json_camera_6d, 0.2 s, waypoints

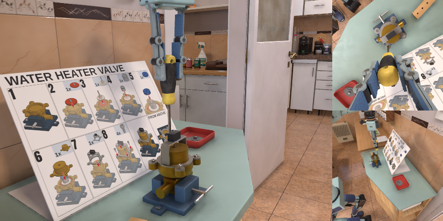R 6 -85 582, 3 97 23, -80 16 -58, 31. Base. Camera 1157, -3 -97 -23
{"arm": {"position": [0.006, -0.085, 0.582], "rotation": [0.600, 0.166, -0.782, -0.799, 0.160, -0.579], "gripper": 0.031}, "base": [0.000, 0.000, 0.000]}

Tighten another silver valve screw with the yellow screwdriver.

{"arm": {"position": [0.005, -0.082, 0.583], "rotation": [0.179, 0.219, -0.959, -0.983, 0.071, -0.167], "gripper": 0.022}, "base": [0.000, 0.000, 0.000]}
